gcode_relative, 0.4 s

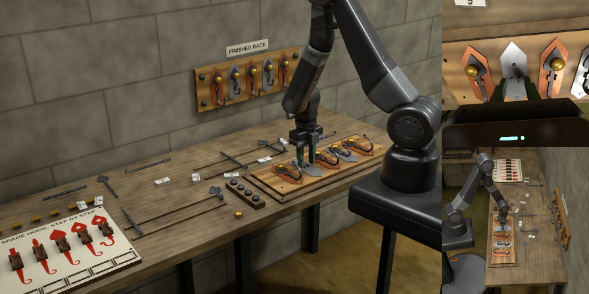R 407 14 845, -7 2 -100, -15 -99 -1, 38. Base. Camera -457 1108 1572, 69 -58 -43, -66 -75 -5

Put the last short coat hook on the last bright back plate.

G91 G1 X19.5 Y50.2 Z57.9 A0.4 B0.6 C-2.3 S28.2
